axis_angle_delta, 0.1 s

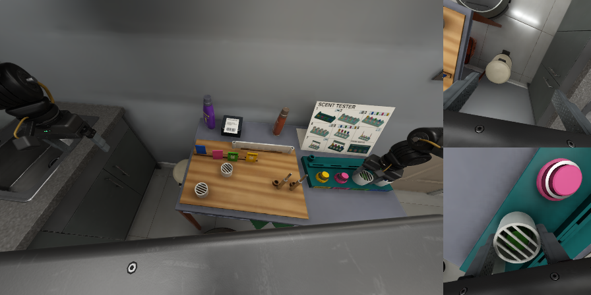R 356 -692 65, 0 0 -100, 75 66 0, 57. L 414 396 337, 0 0 -100, 4 100 0, 110. Base. Camera 121 -3 712, 57 -4 -82, -8 -100 0

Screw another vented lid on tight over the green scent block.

right position: 0.0 0.0 -0.6; rotation: 0.08 -0.93 -0.35 0.5; gripper: 4.7
left position: 0.1 -0.1 0.0; rotation: 0.93 0.36 -0.04 0.1
base: 0.0 0.0 0.0
